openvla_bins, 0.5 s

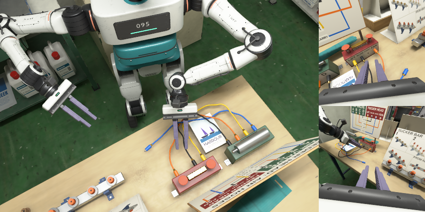R -259 56 1031, 73 63 26, -55 77 -32, 24. L 88 156 1078, 7 96 26, -100 6 6, 23. Base. Camera 1136, -7 -42 -91

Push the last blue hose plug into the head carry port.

128 128 128 128 128 128 48 97 105 141 134 158 192 47 128 128 128
